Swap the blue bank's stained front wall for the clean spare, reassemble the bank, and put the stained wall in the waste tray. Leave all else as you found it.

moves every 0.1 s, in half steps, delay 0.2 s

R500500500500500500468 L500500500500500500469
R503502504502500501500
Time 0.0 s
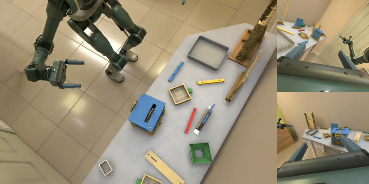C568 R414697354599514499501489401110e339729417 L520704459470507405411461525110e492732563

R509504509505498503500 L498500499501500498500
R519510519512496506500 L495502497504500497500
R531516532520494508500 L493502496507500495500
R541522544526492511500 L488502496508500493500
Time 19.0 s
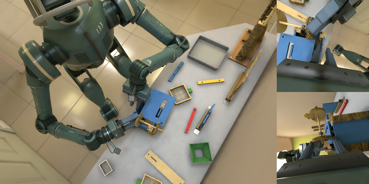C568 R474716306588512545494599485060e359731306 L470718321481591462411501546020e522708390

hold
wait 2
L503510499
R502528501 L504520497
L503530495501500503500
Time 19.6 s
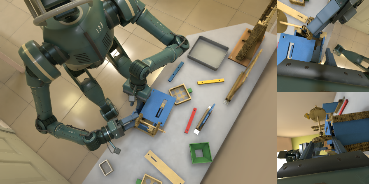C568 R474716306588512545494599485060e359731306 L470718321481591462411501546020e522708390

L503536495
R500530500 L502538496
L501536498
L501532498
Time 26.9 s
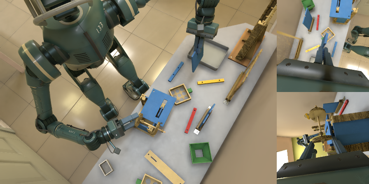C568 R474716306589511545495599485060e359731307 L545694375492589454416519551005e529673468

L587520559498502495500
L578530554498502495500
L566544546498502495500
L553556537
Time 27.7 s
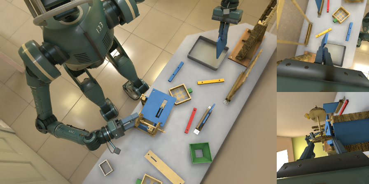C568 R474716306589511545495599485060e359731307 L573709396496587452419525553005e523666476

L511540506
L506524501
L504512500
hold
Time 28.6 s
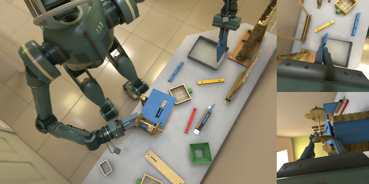C568 R474716306589511545495599485060e359731307 L577721398496587452419526553005e524667475

L505534498
L505538498
L505538498
L505532498
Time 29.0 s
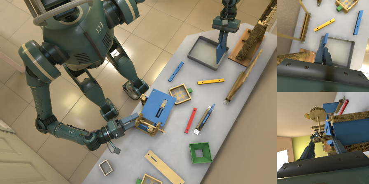C568 R474716306589511545495599485060e359731307 L577727399496588452419526553005e524668474

L503526499
L501518498
L502514496500500500540
L502508496500500500540
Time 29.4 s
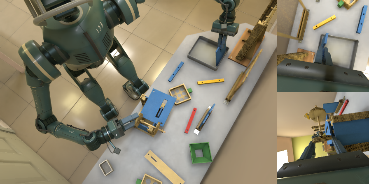C568 R474716306589511545495599485060e359731307 L578732399496588452419526553005e525669473

L501506498502500501540
L501502498502500501540
L501500498500500500537
hold
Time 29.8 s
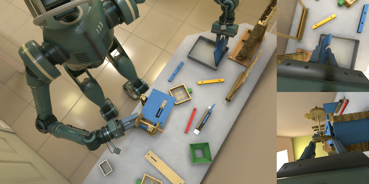C568 R474716306589511545495599485060e359731307 L578733399496588452419525553034e525670473

L501502498
hold
hold
hold
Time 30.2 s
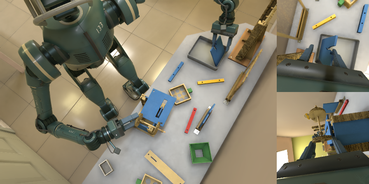C568 R474716306589511545495599485060e359731307 L578733399496588452419526553062e525669473

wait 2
L494508503
L484518510
L473530517
L467540521
L463544524
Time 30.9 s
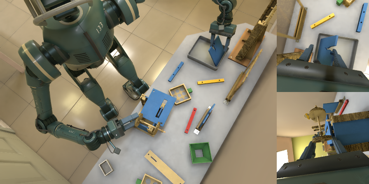C568 R474716306589511545495599485060e359731307 L574738401496588452419526553062e524667475

L464546522
L469546520
L475546518
L477540515
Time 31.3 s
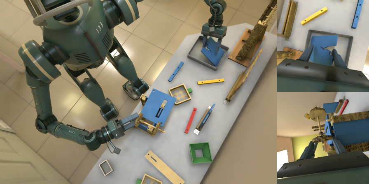C568 R474716306589511545495599485060e359731307 L567747406497588452419526553062e521663477

L480534512
L484522510
L487512507
L491504504
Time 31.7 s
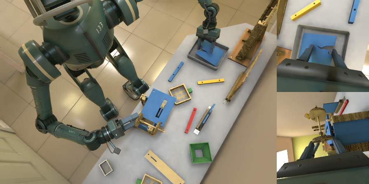C568 R474716306589511545495599485060e359731307 L563753408496588452419526553062e521662478

L495502502
L497502501
hold
hold
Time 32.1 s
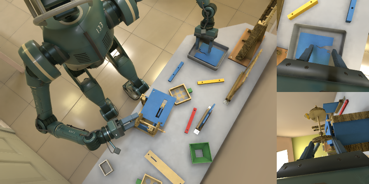C568 R474716306589511545495599485060e359731307 L561753409497588452419526553062e520661478

hold
L501488498
L501470498
L503446499
L502426496
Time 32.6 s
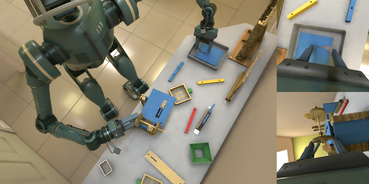C568 R474716306589511545495599485060e359731307 L561752409496588452419526553062e519659479

L499418488e477476515
L496422478501502503500
L492434460503502504500
L487448439504500505500
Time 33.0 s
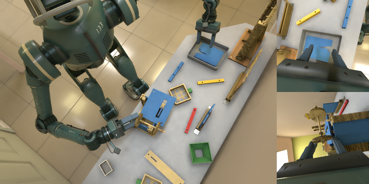C568 R474716306589511545495599485060e359732307 L561736408496588452419526553062e515654481

L480464417503500506500
L474476403505502507495
L472482393504502509500
L472484389504500509495
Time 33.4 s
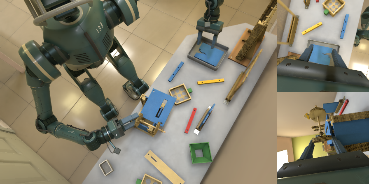C568 R474716306589511545495599485060e359732307 L557726395493589454419522554062e520659477

L474484390505500507500
L472482389505500507495e549618401
L470482388505500507500e540594388
L470482388505502507495
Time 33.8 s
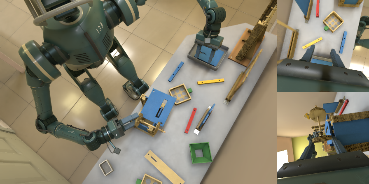C568 R474716306589511545495599485060e359732307 L551722372487590458418515556049e532684462

L469484390505502507500
L471484390505502507495
L471484390505502507500
L473484391505502507495
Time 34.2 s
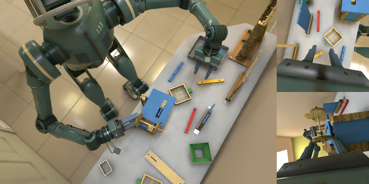C568 R474716306589511545495599485060e359732307 L545718350482590461418508557039e537695435

L479488397503500506500
L491494405502500505495
L507500420503500504500
L523506433502500501495
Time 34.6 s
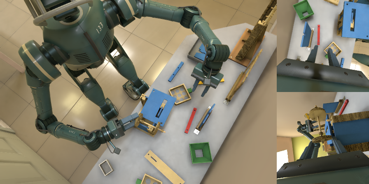C568 R474716306589511545495599485060e359732307 L540714328477591465418502558029e537694412

L537514445
L545520456500500500500
L542520468
L534518477
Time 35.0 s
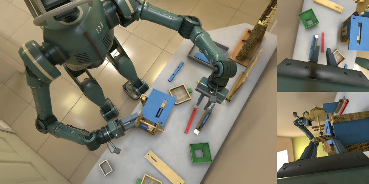C568 R474716306589511545495599485060e359732307 L545715315476591466418500558024e534690398

L522516484
L514514491
L505512496
L501510498
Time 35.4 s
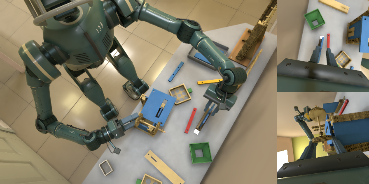C568 R474716306589511545495599485060e359732307 L551719311475591466419500558024e532689394

L501508498
hold
hold
hold
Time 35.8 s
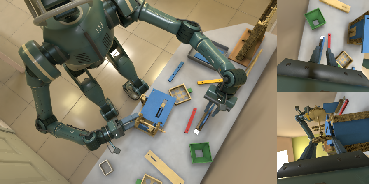C568 R474716306589511545495599485060e359732307 L551720311476591466419500558024e532689394

hold
L502504496
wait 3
L501512498
L501524498499498502500
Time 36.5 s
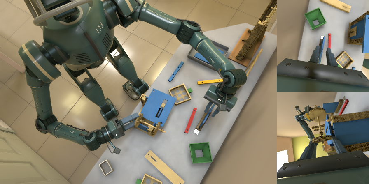C568 R474716306589511545495599485060e359732307 L551720311476591466418500558024e532689394

L502534496
L502536496
L501536498
L501534498
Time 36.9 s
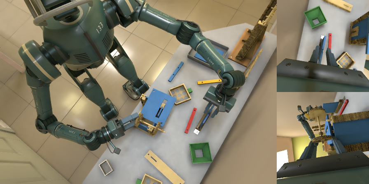C568 R474716306589511545495599485060e359732307 L551726310475590465418500557024e532692395

L501530498
L501526498
L501518498
L503512499
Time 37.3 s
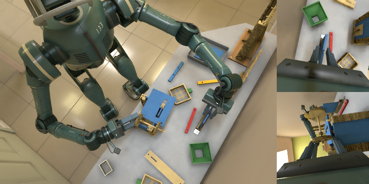C568 R474716306589511545495599485060e359732307 L551732311475590465418500557024e531695395

hold
L501504498
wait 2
L502502496500500500495
hold
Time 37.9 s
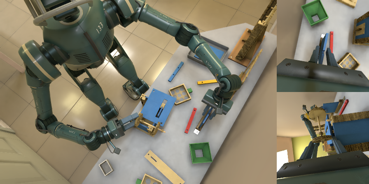C568 R474716306589511545495599485060e359732307 L551733311475590465418500557024e531695396

L501502498500500500495
hold
L501504498502500501495
hold
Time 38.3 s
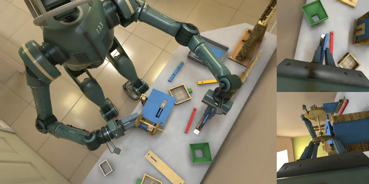C568 R474716306589511545495599485060e359732307 L551733311476590465418500557014e531695396

L502502496500500500497
hold
hold
hold
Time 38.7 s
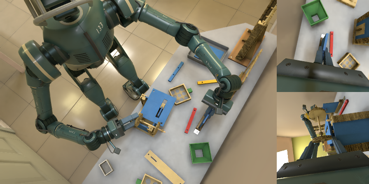C568 R474716306589511545495599485060e359732307 L551733310475590465418500557006e531695395

L501504498500500500497
L501504498500500500505
hold
hold
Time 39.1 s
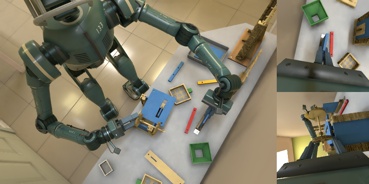C568 R474716306589511545495599485060e359732307 L551733310476590465418500557005e531695396

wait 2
L501498498
L501490498
L501478498
L501468498
L501458498
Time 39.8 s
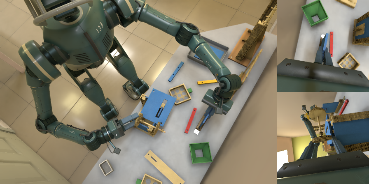C568 R474716306589511545495599485060e359732307 L551731311476590465418500557005e532694396

L499450497
L496436498
L494420499
L491408500
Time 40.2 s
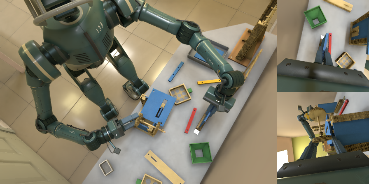C568 R474716306589511545495599485060e359732307 L551721311476590465418500557005e533689395

L488404498
L482408500502500501500
L476416503
L463432506502498501500e498484499
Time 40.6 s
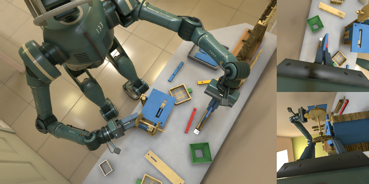C568 R474716306589511545495599485060e359732307 L548701311476590465418500557005e533680393

L448448509500498500500e505492512
L431470516500496500500e512500524
L419486521500496500500e514506530
L409498523502496501500e514504534
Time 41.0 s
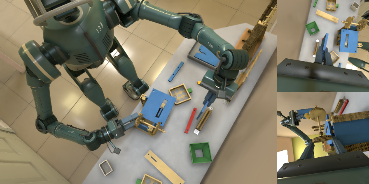C568 R474716306589511545495599485060e359731307 L539688313476591465417500556005e534677395

L405504523501496503500e511506531
L404502525501494503500
L401504525501494503500
L401504525
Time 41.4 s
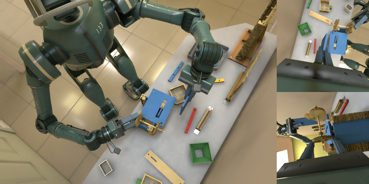C568 R474716306589511545495599485060e359731307 L520686318478591464415500553005e537678401

L404502525502496501500
L404502525502494501500
L405502523500494500500
L410504517499496502500
